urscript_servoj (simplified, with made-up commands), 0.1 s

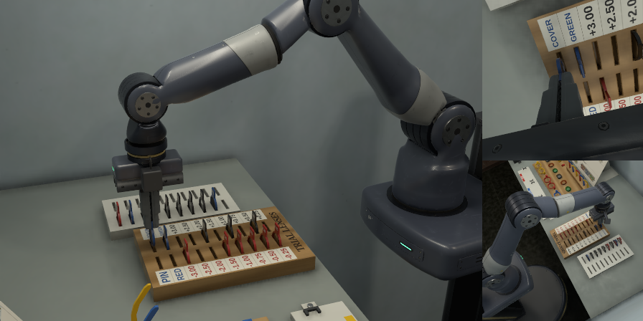R joints 4 53 55 0 72 -88, 644 -35 84, 1 1 -100, -100 9 -1, 2. Torso joints 456. Camera 872 856 609, -37 -83 -41, -91 41 0
servoj([0.0625, 0.9184, 0.9542, 0.0068, 1.2627, -1.5404])
rq_move(251)
set_torso([0.456])

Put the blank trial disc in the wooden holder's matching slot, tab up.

servoj([0.0628, 0.9363, 0.9715, 0.0067, 1.2277, -1.5410])
rq_move(255)
